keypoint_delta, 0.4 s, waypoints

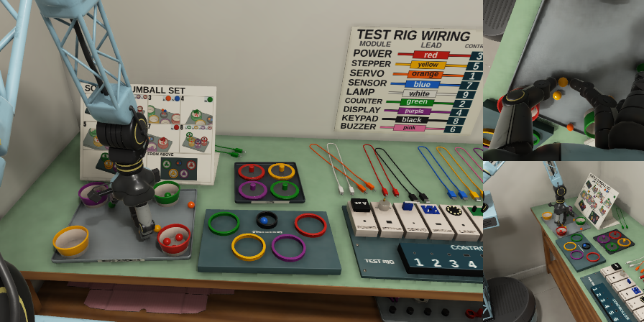R -249 647 689, 0 100 0, -54 0 84, 24, tips 0 -25 176, 30 125 157, 0 22 179, -30 122 159. Camera 679, 1 54 84, 100 -1 0

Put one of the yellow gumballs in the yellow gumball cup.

R500502500488501520513501481t500504500i500499500m500495499r500503497
